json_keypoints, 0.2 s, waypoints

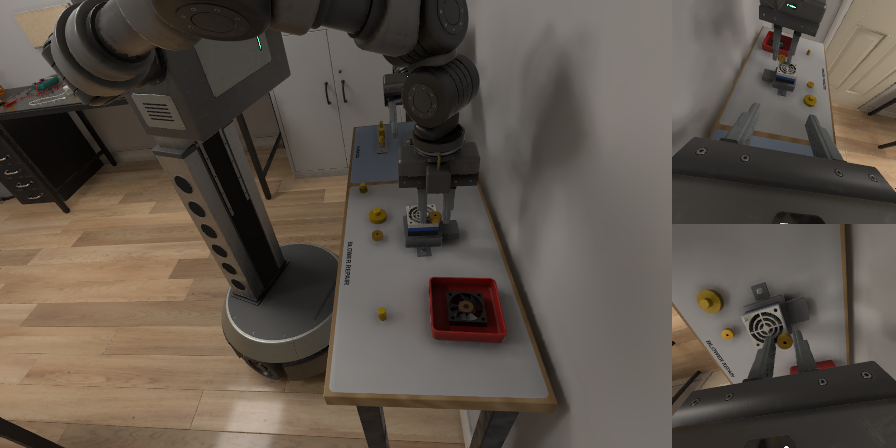R 596 -169 65, 0 0 -100, 96 29 0, 26. L 508 15 115, 30 -79 -53, -94 -35 0, 64. Base. Camera 693 -612 461, -41 63 -66, 89 43 -15
{"right": {"points": [596.2, -169.2, 185.2, 574.4, -176.0, 65.3, 618.1, -162.9, 65.2]}, "left": {"points": [472.3, 110.4, 179.1, 468.4, 0.4, 115.5, 547.0, 29.7, 115.4]}, "base": [0.0, 0.0, 0.000]}

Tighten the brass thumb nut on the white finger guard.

{"right": {"points": [595.7, -169.0, 185.4, 579.8, -185.4, 65.4, 612.0, -153.0, 65.4]}, "left": {"points": [471.9, 110.4, 178.7, 468.1, 0.3, 115.4, 546.7, 29.6, 115.2]}, "base": [0.2, 0.0, 0.000]}
